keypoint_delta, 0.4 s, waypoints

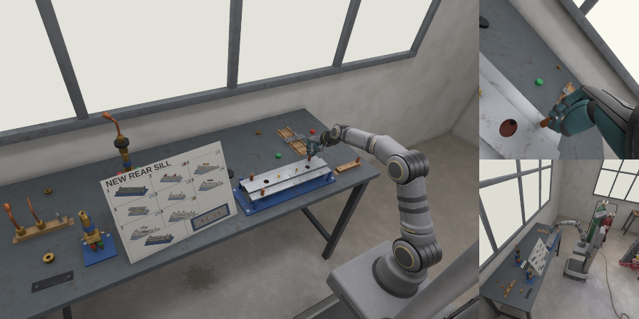R 371 859 1004, 0 100 1, -47 -1 88, 3, tips 12 29 104, 20 43 106, 6 46 105. Base. Camera 960, 4 67 74, 100 -7 0

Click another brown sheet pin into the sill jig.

R508488501499500499499500500t500499500i500502500m500501500 B500500500
